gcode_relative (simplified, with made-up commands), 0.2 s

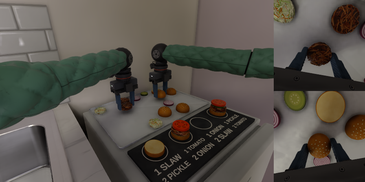R 896 -197 37, 0 0 -100, 18 -98 0, 54. L 865 6 38, 0 0 -100, 17 -99 0, 56. Base. Camera 304 190 337, 85 -37 -37, -41 -91 -5

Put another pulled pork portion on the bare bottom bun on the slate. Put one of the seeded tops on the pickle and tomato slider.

T1 G91 G1 X-16.4 Y-7.3 Z4.9 A0.0 B0.0 C0.0 S53.3
T2 G91 G1 X-17.8 Y1.6 Z2.6 A0.0 B0.1 C-0.2 S54.9
